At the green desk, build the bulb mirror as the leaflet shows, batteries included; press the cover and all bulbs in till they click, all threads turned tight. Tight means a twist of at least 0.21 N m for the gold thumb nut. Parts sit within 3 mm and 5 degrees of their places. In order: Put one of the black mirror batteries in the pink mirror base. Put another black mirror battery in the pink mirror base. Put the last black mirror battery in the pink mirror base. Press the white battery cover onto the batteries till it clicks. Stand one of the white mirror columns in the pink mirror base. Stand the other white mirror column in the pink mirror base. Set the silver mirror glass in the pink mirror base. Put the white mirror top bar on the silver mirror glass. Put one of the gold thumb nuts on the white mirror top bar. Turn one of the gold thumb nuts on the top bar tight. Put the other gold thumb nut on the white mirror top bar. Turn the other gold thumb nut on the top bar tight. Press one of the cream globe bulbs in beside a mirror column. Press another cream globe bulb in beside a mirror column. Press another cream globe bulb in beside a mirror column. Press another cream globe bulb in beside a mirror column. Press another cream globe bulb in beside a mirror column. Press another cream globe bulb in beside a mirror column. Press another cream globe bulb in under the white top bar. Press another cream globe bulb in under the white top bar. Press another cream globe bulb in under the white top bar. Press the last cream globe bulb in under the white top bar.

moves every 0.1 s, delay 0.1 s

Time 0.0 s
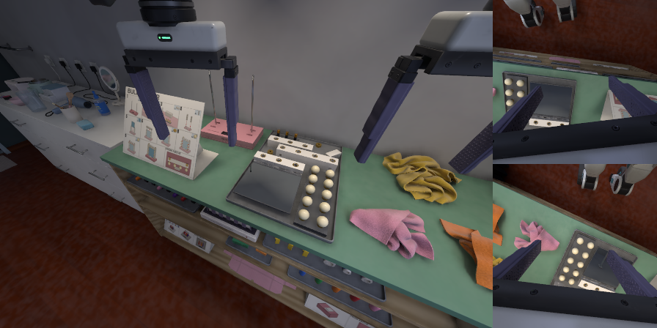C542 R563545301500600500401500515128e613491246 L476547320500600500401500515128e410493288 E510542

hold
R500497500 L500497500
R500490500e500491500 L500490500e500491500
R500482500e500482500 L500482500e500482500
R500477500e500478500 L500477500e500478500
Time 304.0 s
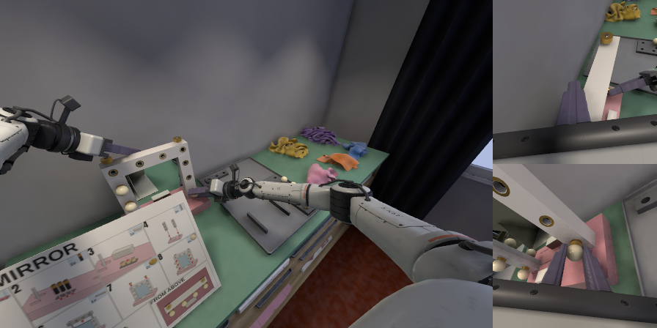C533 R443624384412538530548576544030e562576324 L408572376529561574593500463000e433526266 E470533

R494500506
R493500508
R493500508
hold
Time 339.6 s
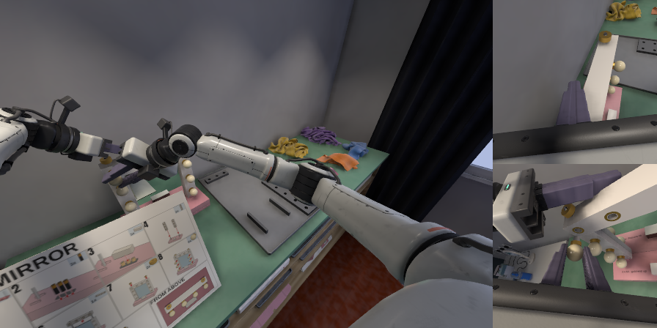C533 R408575341413549506547577544030e538564327 L407572376529561574593500463000e433526266 E470533

R500500501
R497500505501499500500
R494500510
R492500510500499500500
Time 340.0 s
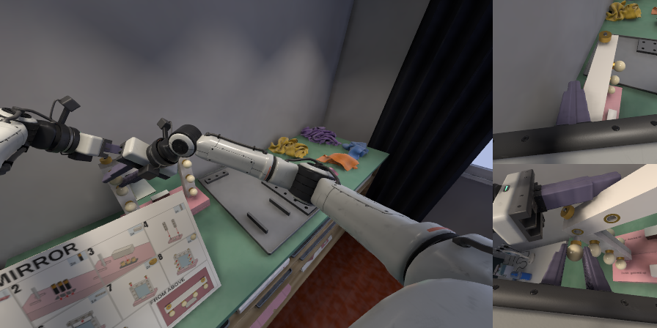C533 R407576344413549505546576545030e536563327 L407572376529561574593500463000e433526266 E470533

R493500508
R496500505
hold
hold
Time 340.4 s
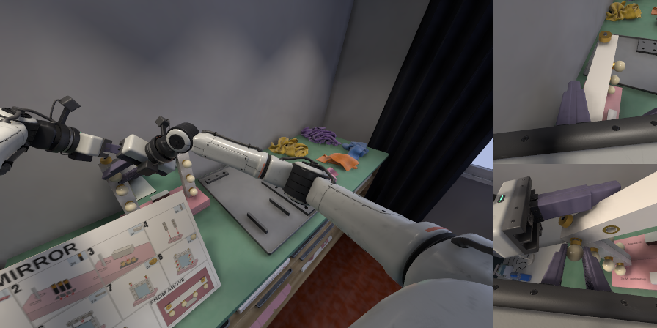C533 R405576346413549505546576545030e534562326 L407572376529561574593500463000e433526266 E470533

hold
R497500503
R494500506
R494500507
R493500509
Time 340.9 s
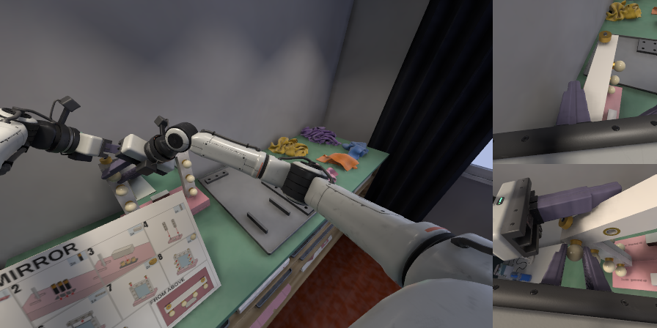C533 R403575347413550504546577545030e531562326 L406572376528561574593501463000e432526266 E470533

R493500509
hold
hold
R496501506
R499501502
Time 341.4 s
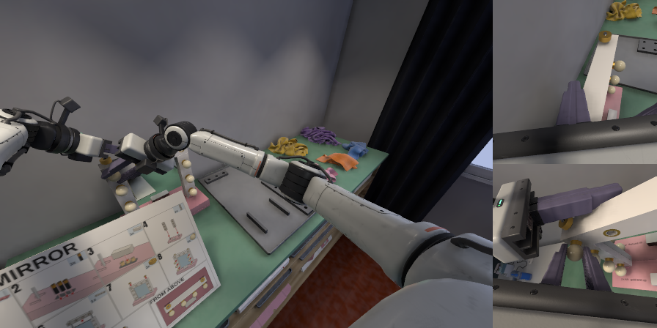C533 R403575347414550503546577545030e531562326 L406572376528561574593501463000e432526267 E470533

R501501500
R502501498
hold
R502501498
